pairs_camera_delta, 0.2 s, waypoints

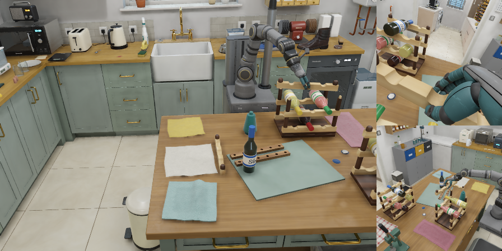R 571 -193 1479, 52 78 36, -19 51 -84, 18, tips 13 25 104, 19 55 105, 5 55 105. Base. Camera 908, -4 -86 -51

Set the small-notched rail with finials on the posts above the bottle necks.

position x=+45 y=+1 z=+8 rotation rx=-0.7 ry=-6.3 rz=-4.0 grip=-14 thumb thumb_x=+1 thumb_y=+13 thumb_z=-4 index index_x=-1 index_y=-7 index_z=-2 middle middle_x=+0 middle_y=-7 middle_z=-3 | base forward=+0 left=-1 turn_left=+0.0
